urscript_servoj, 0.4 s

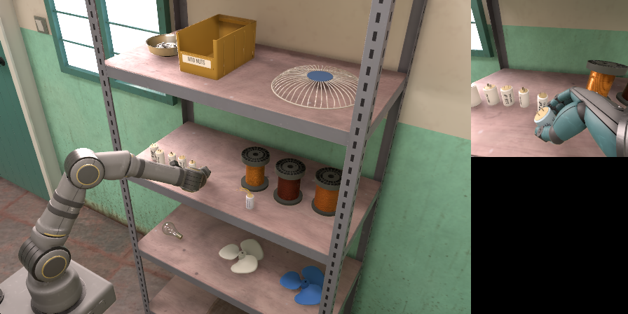R joints 12 29 -19 93 79 49 -48, 594 -93 53, 21 63 -74, 96 -27 4, 25, tips 13 19 104, 18 57 105, 3 58 105. Torso joints 525. Camera -337 -843 937, 71 44 -55, 53 -85 0
servoj([0.2047, 0.5132, -0.3233, 1.6222, 1.3805, 0.8472, -0.8369])
rq_move(176)
set_thumb([0.013, 0.019, 0.104])
set_index([0.018, 0.057, 0.105])
set_middle([0.003, 0.058, 0.105])
set_torso([0.525])

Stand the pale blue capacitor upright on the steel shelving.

servoj([0.3344, 0.6202, -0.2746, 1.6171, 1.6881, 1.0011, -0.8873])
rq_move(223)
set_thumb([0.014, 0.039, 0.098])
set_index([0.018, 0.044, 0.101])
set_middle([0.004, 0.050, 0.103])
